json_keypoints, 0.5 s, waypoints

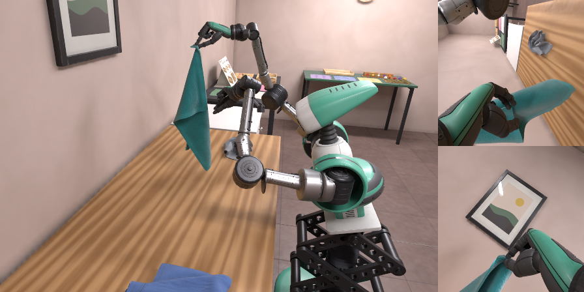R 653 -102 1413, 72 16 -67, 65 14 74, 0, tips 14 37 125, 17 51 126, 7 45 63, -10 43 56, -22 41 51. L 559 -56 1157, 76 2 -65, -3 100 0, 24, tips 15 -27 124, 24 -66 125, 6 -67 125, -10 -40 66, -22 -39 59. Base. Camera 298 1209 1540, 18 -90 -39, -98 -21 3
{"right": {"points": [565.8, -121.7, 1493.4, 646.3, -103.6, 1405.6, 659.3, -100.7, 1420.5], "thumb": [14.2, 37.4, 124.7], "index": [16.6, 51.1, 125.5], "middle": [6.6, 45.1, 62.6], "ring": [-9.7, 43.1, 55.8], "little": [-21.7, 41.4, 50.9]}, "left": {"points": [468.0, -58.6, 1235.3, 558.4, -33.8, 1157.2, 559.6, -78.2, 1157.1], "thumb": [14.7, -27.1, 124.1], "index": [23.9, -66.4, 125.3], "middle": [6.3, -66.5, 125.4], "ring": [-9.8, -40.0, 66.2], "little": [-21.7, -39.3, 59.4]}, "base": [0.0, 0.0, 0.000]}

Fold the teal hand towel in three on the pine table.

{"right": {"points": [565.6, -121.8, 1493.7, 646.1, -103.7, 1405.9, 659.2, -100.8, 1420.8], "thumb": [16.6, 57.2, 117.6], "index": [20.1, 31.1, 116.5], "ring": [-9.8, 43.3, 55.7], "little": [-21.1, 40.8, 51.5]}, "left": {"points": [464.9, -105.3, 1219.3, 566.0, -69.2, 1161.2, 571.7, -113.2, 1160.9], "thumb": [14.8, -26.8, 124.2], "index": [24.1, -66.1, 125.5], "middle": [6.1, -66.7, 125.2], "ring": [-9.8, -40.1, 66.6], "little": [-21.5, -39.3, 59.4]}}
